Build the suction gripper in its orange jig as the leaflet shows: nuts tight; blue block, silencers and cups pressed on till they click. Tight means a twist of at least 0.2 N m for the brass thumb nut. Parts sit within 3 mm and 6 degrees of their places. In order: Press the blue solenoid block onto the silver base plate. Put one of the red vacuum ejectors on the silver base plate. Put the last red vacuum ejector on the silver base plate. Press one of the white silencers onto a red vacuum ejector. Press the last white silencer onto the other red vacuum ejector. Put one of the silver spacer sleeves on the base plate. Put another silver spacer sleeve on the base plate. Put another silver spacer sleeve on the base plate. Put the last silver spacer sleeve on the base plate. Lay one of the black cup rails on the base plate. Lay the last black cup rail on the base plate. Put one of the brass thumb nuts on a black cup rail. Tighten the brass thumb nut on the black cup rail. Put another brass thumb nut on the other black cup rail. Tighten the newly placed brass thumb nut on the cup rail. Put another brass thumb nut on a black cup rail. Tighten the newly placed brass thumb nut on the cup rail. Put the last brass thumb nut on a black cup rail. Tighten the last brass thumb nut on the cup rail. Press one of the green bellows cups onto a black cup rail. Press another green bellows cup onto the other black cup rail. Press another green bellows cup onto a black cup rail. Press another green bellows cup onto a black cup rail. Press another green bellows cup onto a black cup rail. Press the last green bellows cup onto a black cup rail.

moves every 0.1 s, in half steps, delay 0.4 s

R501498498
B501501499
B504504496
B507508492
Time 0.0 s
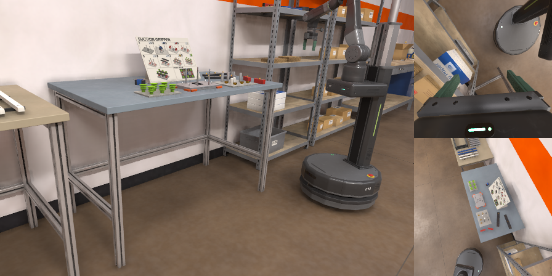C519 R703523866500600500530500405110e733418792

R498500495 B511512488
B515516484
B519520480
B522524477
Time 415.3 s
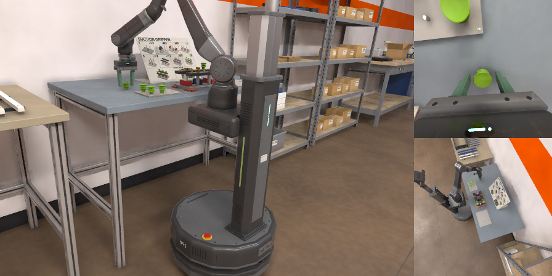C519 R397571646499600500427500431058e460450616

hold
R503498499500500500470
hold
hold
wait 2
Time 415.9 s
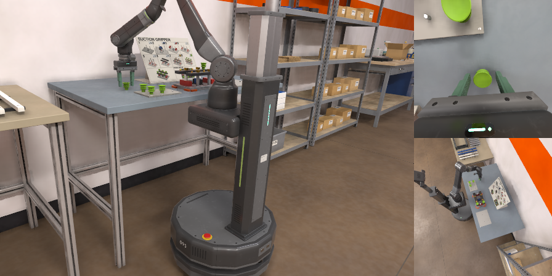C519 R397572646500600500428500431058e459451617

hold
hold
hold
hold
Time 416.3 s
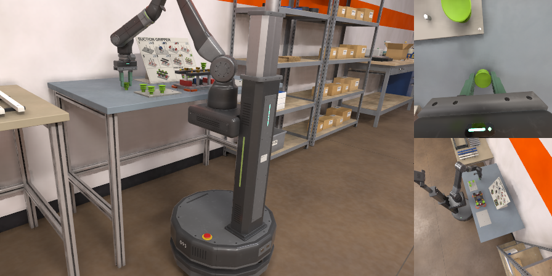C519 R397571646500600500428500431034e459451616

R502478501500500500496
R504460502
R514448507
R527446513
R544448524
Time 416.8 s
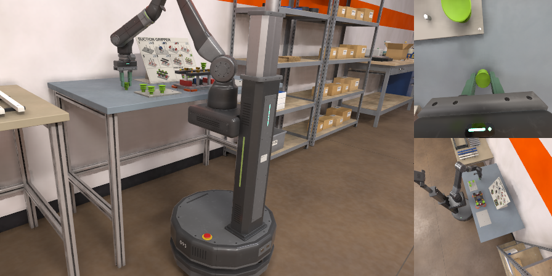C519 R397571646500600500428500431030e459451616

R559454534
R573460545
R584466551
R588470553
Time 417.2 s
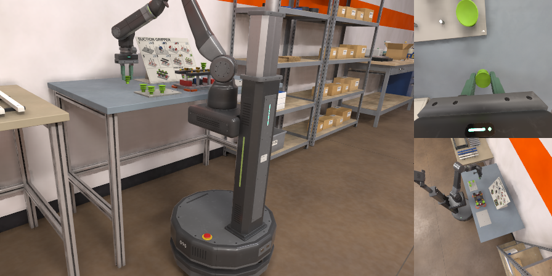C519 R399562647500600500428500431032e466446616

R588472553
R587474554
R587474554
R587474554
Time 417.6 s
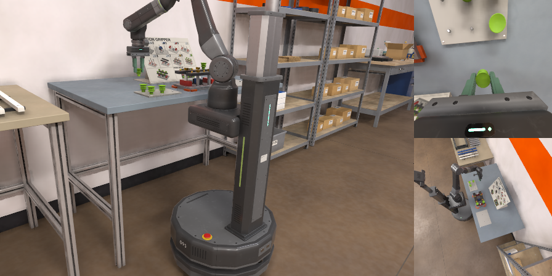C519 R414553656500600500428500431030e479440618

R588476553
R588478553
R587480554
R587484554
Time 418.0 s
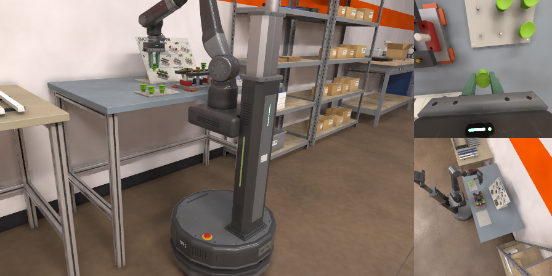C519 R433547668500600499428499431029e491435620

R585488553
R582492552
R577496547
R566498542
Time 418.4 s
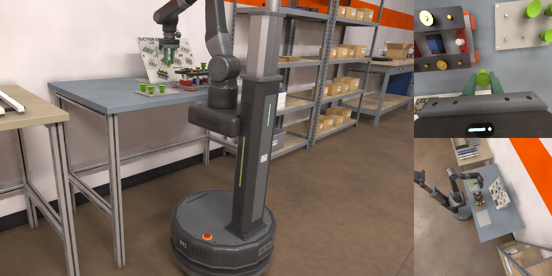C519 R452543680500600499428499431029e501433620

R556500535
R544500529
R534500521
R522500513
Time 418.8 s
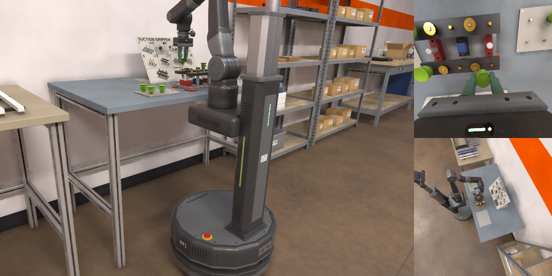C519 R469541691499600499428499431029e507432622

R514502507
R507502504
R504502502
R502504501
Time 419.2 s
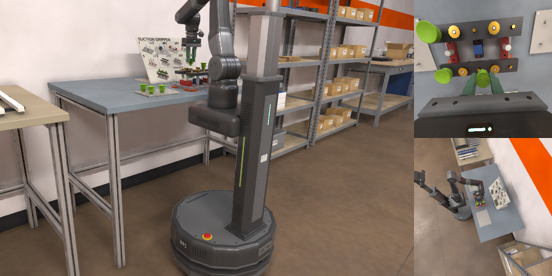C519 R480541697500600499428499431029e508433625

R501506498
R501506498
R501504498
R501502498
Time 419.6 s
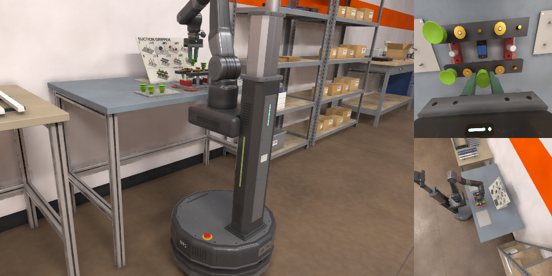C519 R482542699500600500428500431029e508433626

hold
hold
hold
hold
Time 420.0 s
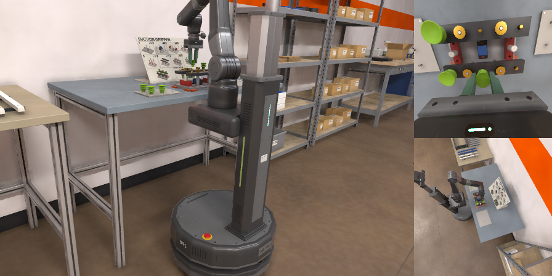C519 R482543699500600500428500431030e508433626

hold
hold
hold
R499500497
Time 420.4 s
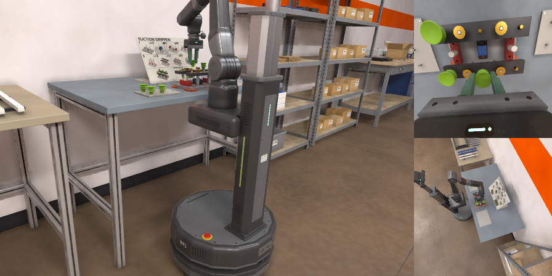C519 R482543699500600500428500431034e508433626

hold
R499500497
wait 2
R501504498
R499508497
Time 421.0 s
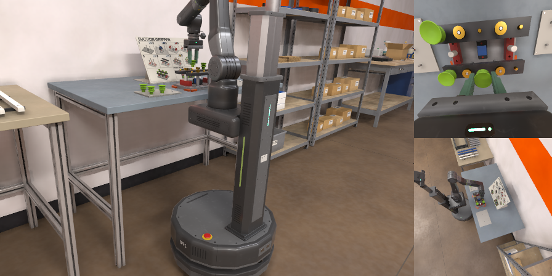C519 R482543699500600500428500431036e508433626

R499510497
R501512498
R501516498
R503518499
R503522499
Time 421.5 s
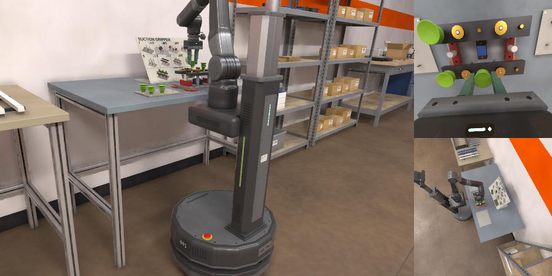C519 R481545698500600500428500431036e508433627

R501526498
R501522498
R501516498
R501508498
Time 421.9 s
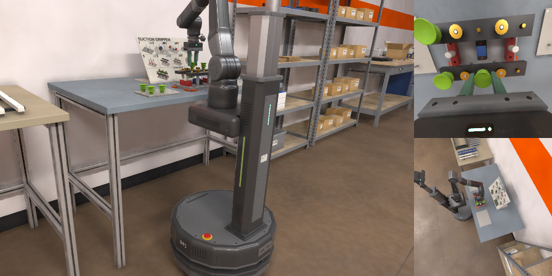C519 R481547698499600500428500431036e507433628

R501498498
R501496498500500500500
hold
hold
R501496498500500500516
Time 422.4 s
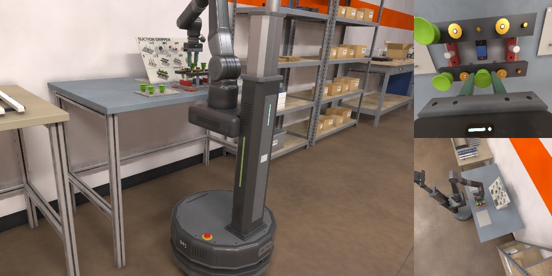C519 R481548699500600500428500431036e506434629

hold
hold
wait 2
R501500498
R501486498
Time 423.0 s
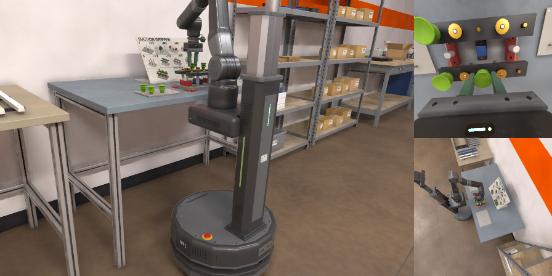C519 R481548699500600500428500431036e507434628

R501458498
R497450492
R492466480
R484486465
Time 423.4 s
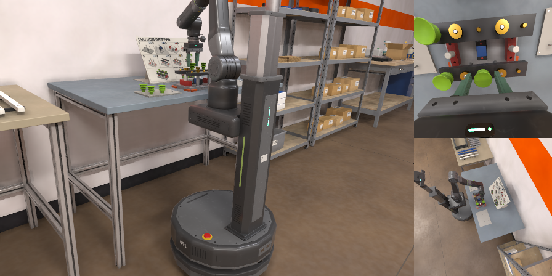C519 R481547698500600500428500431052e507434628

R477500448
R469508429
R460510413
R456510404
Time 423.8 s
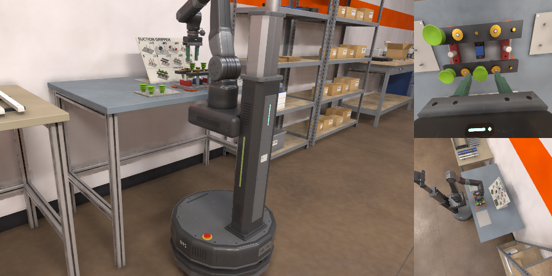C519 R480539696500600500428500431052e510432623

R456512404
R456514404
R455514406
R455514406
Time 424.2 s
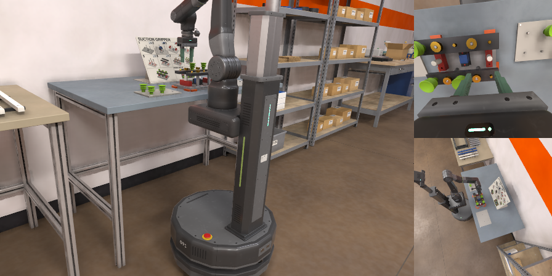C519 R472541680500600500428500431052e512431615

R456514404
R457516407
R459520412
R462524423
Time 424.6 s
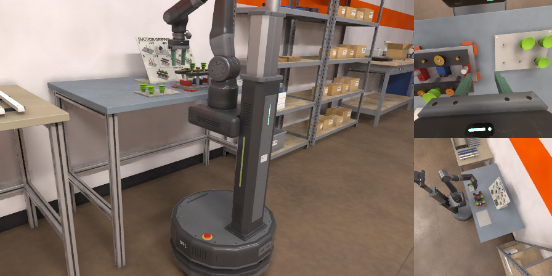C519 R463543659500600501428501431052e516430608

R467528432
R474530445
R478534458
R486536471
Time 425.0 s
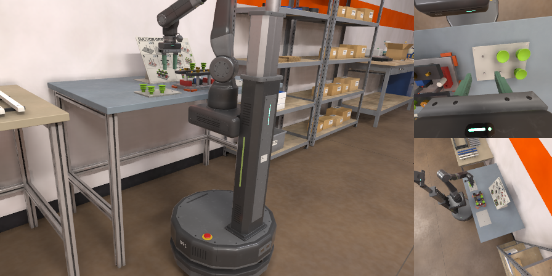C519 R454547640500600501428501431052e517430605

R490534479
R495528488
R496522494
R499514497
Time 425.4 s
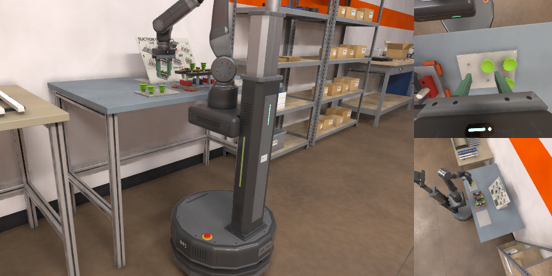C519 R448554629500600501428500431052e511430605

R500506500
hold
R502500501
hold
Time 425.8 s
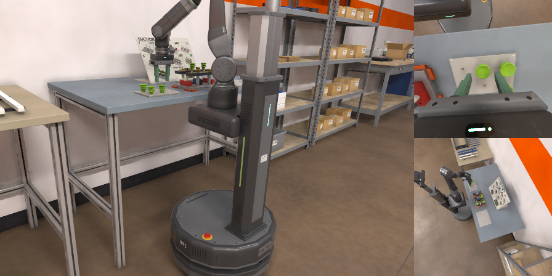C519 R447560626500600500428500431052e504431605

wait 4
R501500503
hold
hold
hold
R500522500
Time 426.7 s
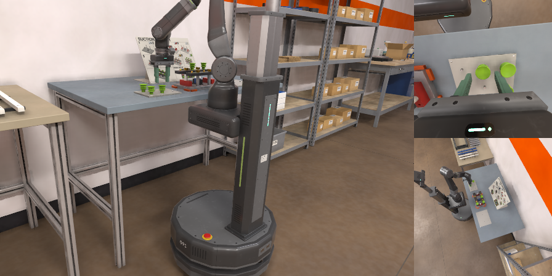C519 R447561626500600500428500431052e503431605

R499542502
R497542501
R500528500
hold
R502502501
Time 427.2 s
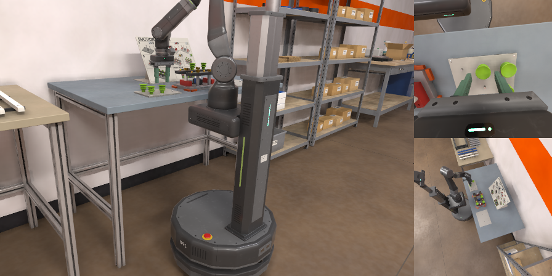C519 R447563626500600500428500431052e501432606

hold
hold
R502500501500500500476
hold
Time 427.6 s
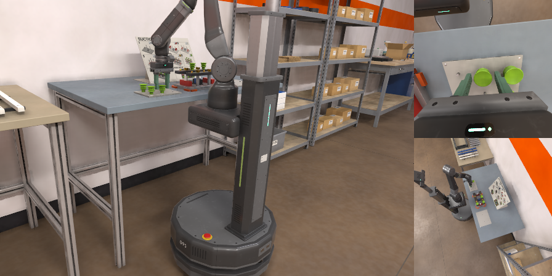C519 R447569626500600500428500431052e494433606

hold
hold
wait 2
R500498500500500500493
hold
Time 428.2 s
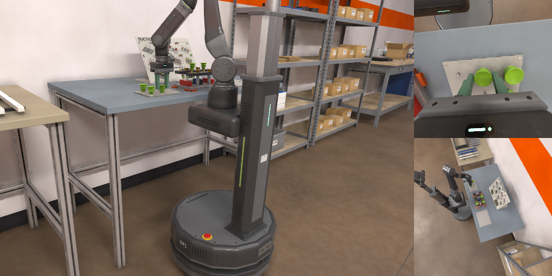C519 R447569627500600500428500431037e494433606

hold
hold
R500474500
R502448501500500500508
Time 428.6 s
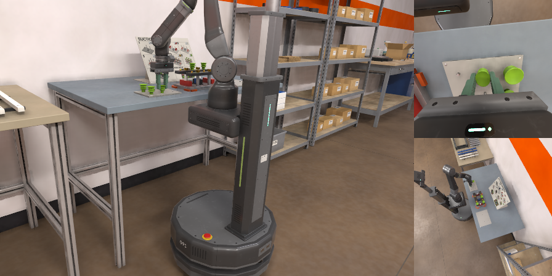C519 R447569627500600500428500431030e494433606

R512436508
R522438520
R532442534
R544450546
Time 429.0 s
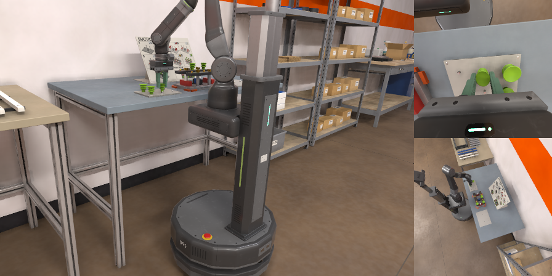C519 R446565627500600500428500431029e496433606

R556460559
R565466568
R569472572
R569474572
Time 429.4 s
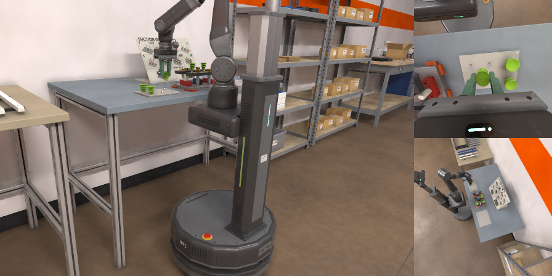C519 R452552632500600500428500431030e512430605

R568478574
R568480574
R568484574
R567490571
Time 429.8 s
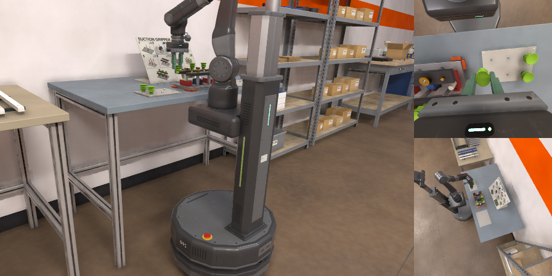C519 R466545646499600499428499431030e523430603

R565496568
R559498565
R552500557
R546500547
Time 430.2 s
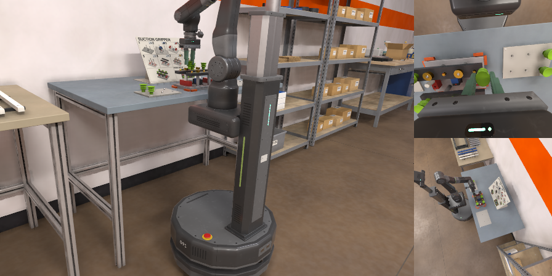C519 R480541662499600499428499431030e526430601

R535502537
R526502529
R517502520
R512502512
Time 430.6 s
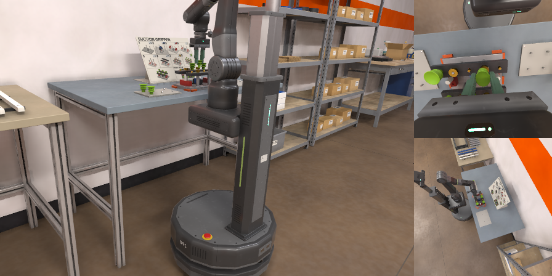C519 R492540675499600500428499431030e522430604

R506502505500500500505
R504502502
R502504501
R500508500500500500490
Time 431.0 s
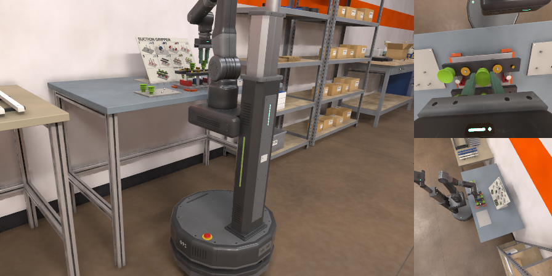C519 R498541681500600500428500431032e520430608

R498508499500500500490
R498506499
hold
hold
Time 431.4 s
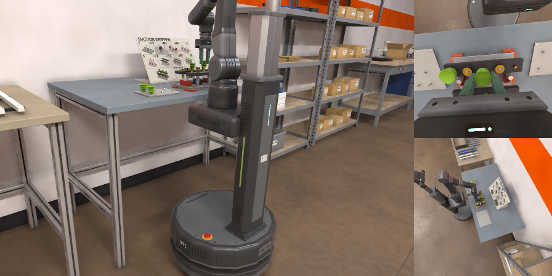C519 R498542681500600500428500431036e520430609

R501500498
hold
hold
hold
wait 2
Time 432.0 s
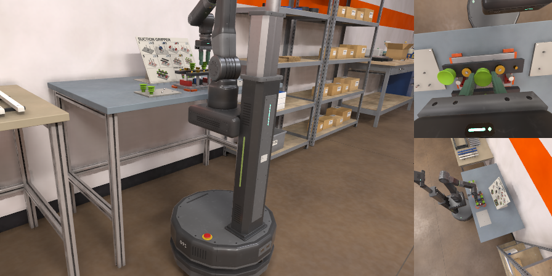C519 R498543681500600500428500431037e519430609

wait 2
R498504499
R498508499
R500510500
R500512500
R500514500
R500518500
R500522500
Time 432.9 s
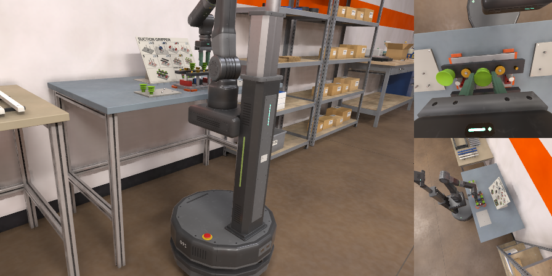C519 R498544681500600500428500431037e519430610

R500524500
R500520500
hold
R501506498
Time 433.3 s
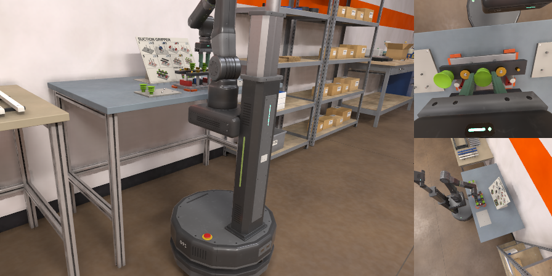C519 R498546681500600500428500431037e518430612

R501498498
R501496498
hold
hold
R501500498
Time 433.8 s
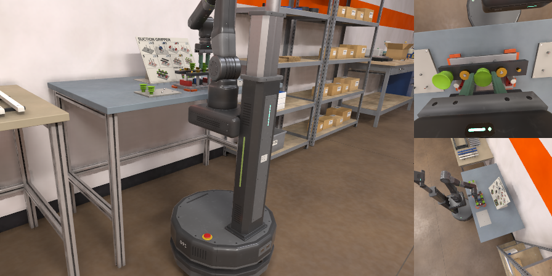C519 R498547681500600500428500431037e518430612

hold
hold
hold
R501500498500500500515
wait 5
R500488500
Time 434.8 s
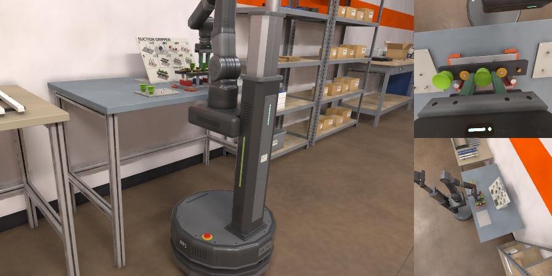C519 R498547681500600500428500431037e518430612

R500462500
R496448496
R486462488
R472484479
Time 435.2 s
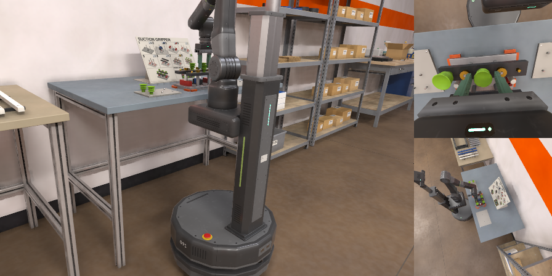C519 R498547681500600500428500431052e518430612

R455498469
R439506456
R424510446500500500500
R416512440
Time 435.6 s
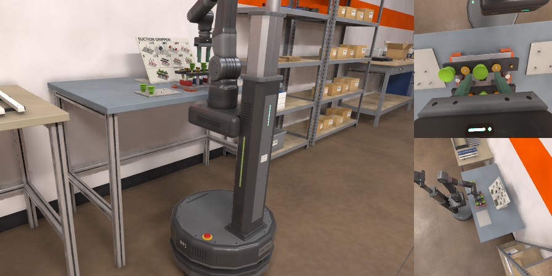C519 R496539679500600500428500431052e521430606

R413512437
R413512437
R414512439
R414512439
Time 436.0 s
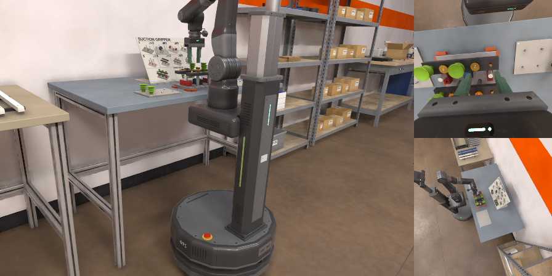C519 R482540670500600500428501431052e522430604

R413514437
R413514437
R412514438
R414514439
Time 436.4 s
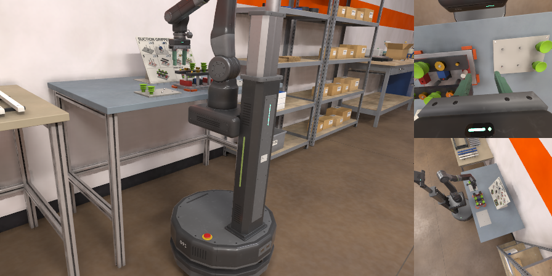C519 R463543656501600501428501431052e519430606

R418516444
R427520448
R437526455
R447528463
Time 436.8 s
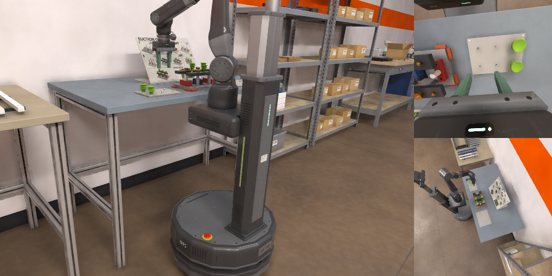C519 R444546643501600501428501431052e510430608

R459532471
R470534479
R480532486
R488528492
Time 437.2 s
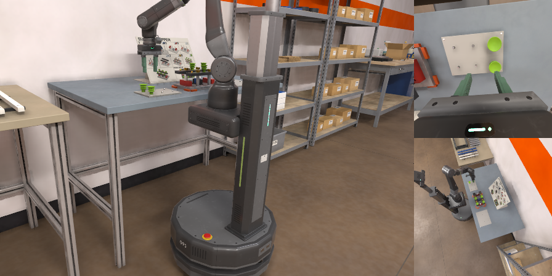C519 R429551632501600501428501431052e497433607

R495520497
R500514500
hold
R503502499
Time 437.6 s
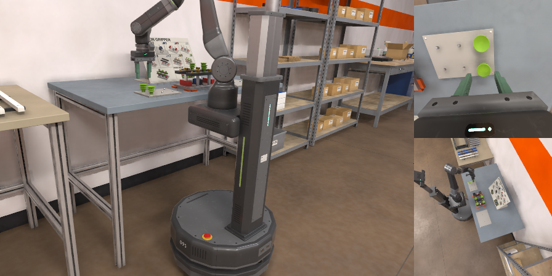C519 R423558628500600500428500431052e488435606

hold
hold
hold
hold
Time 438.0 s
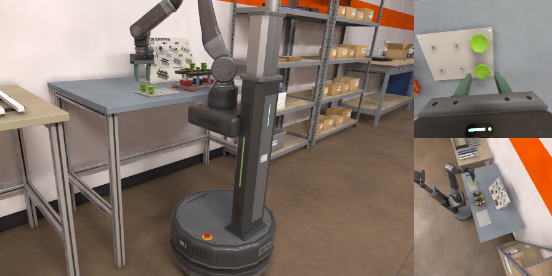C519 R423561627500600500428500431052e485436607

R502498501
R504498502
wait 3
R504522502
R503542504
R503542504
R502526501
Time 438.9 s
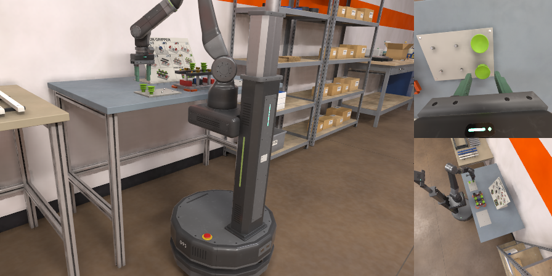C519 R423561627500600500428500431052e485436607

R502512501
hold
hold
hold
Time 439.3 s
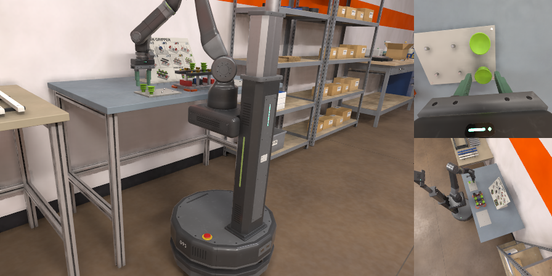C519 R423567628500600500428500431052e480438607

R501500498
R502500496
hold
hold
hold
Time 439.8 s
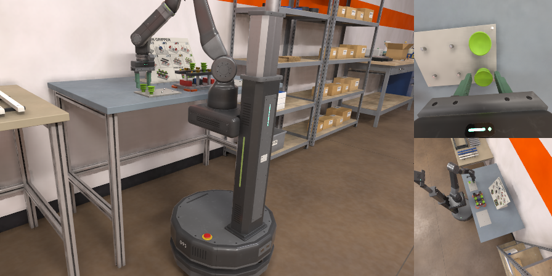C519 R423569628500600500428500431052e478439607

R502498501500500500476
hold
hold
hold
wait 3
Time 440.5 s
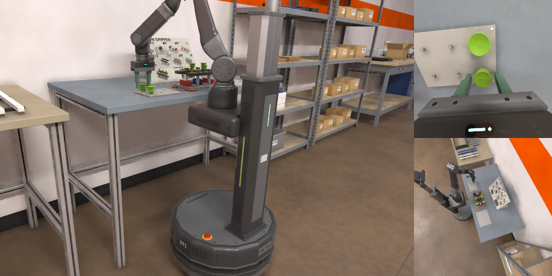C519 R423569628500600500428500431052e478439607

hold
R503474499
R504446502499500502496
R510436512
